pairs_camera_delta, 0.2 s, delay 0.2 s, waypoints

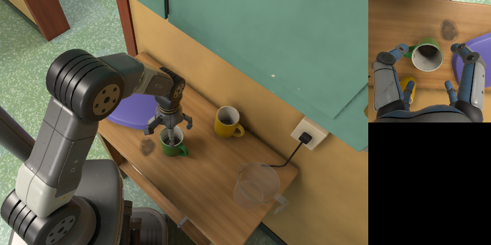R -44 18 883, -2 49 87, -11 -87 48, 102, tips 0 -58 123, 58 0 123, 0 58 123, -58 0 123. Camera 918, 2 -49 -87

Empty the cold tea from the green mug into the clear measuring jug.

position x=+0 y=+9 z=+7 grip=+1 thumb thumb_x=+0 thumb_y=+0 thumb_z=+0 index index_x=+0 index_y=+0 index_z=+0 middle middle_x=+0 middle_y=+0 middle_z=+0 ring ring_x=+0 ring_y=+0 ring_z=+0
